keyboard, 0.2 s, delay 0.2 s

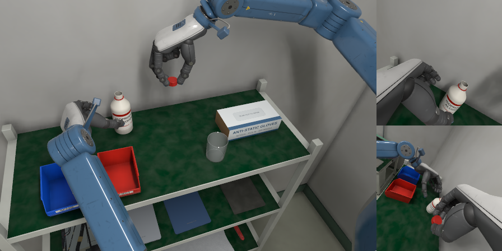R -23 506 716, -1 100 1, -100 -1 -1, 21, tips 22 43 176, 34 84 178, 8 87 178, -15 61 79, -31 59 72. L -243 638 676, 42 59 69, 85 0 -52, 103, tips 22 -4 177, 30 -129 178, 6 -129 178, -18 -130 173, -39 -132 153. Camera 763, 4 70 71, 100 -5 0

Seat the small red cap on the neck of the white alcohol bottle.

R> x15
